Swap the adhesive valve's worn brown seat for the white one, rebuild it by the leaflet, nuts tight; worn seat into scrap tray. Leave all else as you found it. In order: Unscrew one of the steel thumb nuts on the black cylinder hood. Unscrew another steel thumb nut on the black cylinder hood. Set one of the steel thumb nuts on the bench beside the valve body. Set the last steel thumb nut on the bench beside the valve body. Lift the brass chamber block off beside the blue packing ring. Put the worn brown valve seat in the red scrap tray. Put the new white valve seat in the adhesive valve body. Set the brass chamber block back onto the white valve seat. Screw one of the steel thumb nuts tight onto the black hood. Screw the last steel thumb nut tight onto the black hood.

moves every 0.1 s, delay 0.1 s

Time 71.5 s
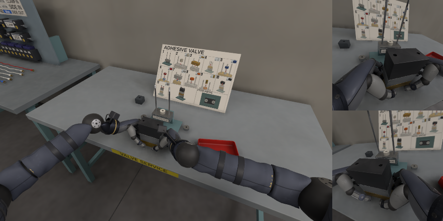C539 R491628357435571527539501592031t515515625i515578626m506544574r490540566l479539559e584590284 L479628362565571473461500408033t515486625i515421626m506457574r490460566l478461560e391601289 E516539

Rt500498500i500498500 Lt500503500i500513500
R500500500t501507498i501489497m500500498r500500499l500500499 Lt500497499i501506499
Rt502519496i503479494m500500497r500500497l501500497 Lt501486497i502515496m500500497r500500498l501500498
Rt502527493i503473492m500500497 Lt501474494i503523492r500500497
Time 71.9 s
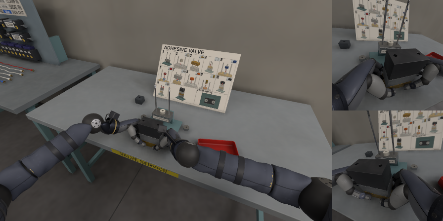C539 R491628357435571527539501592027t515517625i515574626m506544574r490540565l479539559e584590284 L479628362565571473462501408028t515485625i515427627m506457574r490460566l478461560e391601288 E516539

Rm500500497r500500497l501501497 Lt501472493i503526491m500500497l501500497
Rt502528493i504472492m500500497r500500497l501500497 Lt502471493i504529491m500500497r500500497
R500497499m500500497l500500498 L499498500m500500497r500500497l501500497
R500487499m500500497r500500497l500500498 L499488500m500500497
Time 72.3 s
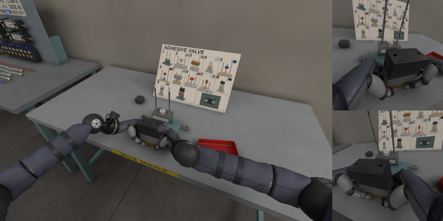C539 R491628357435571527539501592025t515518624i515573625m507544570r490540561l479539556e584590284 L479628362565571473461500408025t515482624i515428625m506457571r490460563l479461557e391601288 E516539

R500474500 L499474500m500500497r500500497l500500498
R500456500m500500497r500501497l500501498 L500457500m500500497l500500498
R502445498 L500445499
R502443497501500500500t504527493m500500497l500501498 L500442498m500500497r500499498l500499498
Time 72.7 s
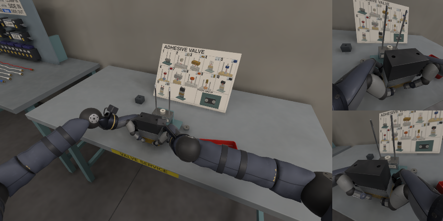C539 R491619357435571527539501592025t514518624i516573626m507544567r490540558l479540553e586586285 L479619362565571473462500408026t514483625i515428626m506457567r490460559l479461554e389597289 E516539

R501446498 L499445499500501500500
R500447499m500501498r499501499l500501499 L499447500
R500446499 L499446500i504528491m500499499r500499498l500499499
R501446498 L499445499
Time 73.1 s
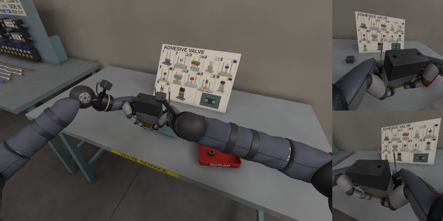C539 R491597357435571528540501592025t514518624i516573626m507544563r490541557l478541551e586573289 L479597362565571473461500408026t514483625i515428626m506457564r490459558l479460552e388590295 E516539

R501447497r500502499 L500446499
R502447500 L501447501500501500500t504471492m500499499r499498499l500499499
R504451505500500500500 L502451505
R509464517 L508464517
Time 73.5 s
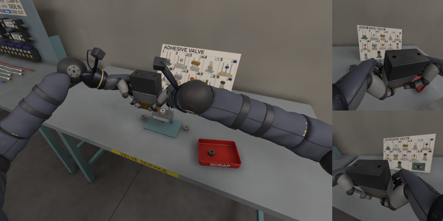C539 R491578357435571528540500592026t514518624i516573626m507545563r490542556l478541551e586560292 L479578362565571473461500408026t514483625i515428626m506456563r490458556l478459551e391583303 E516539

R514479528 L513479530
R518491536 L517491537
R518497537 L517496538
R517498534 L515498535
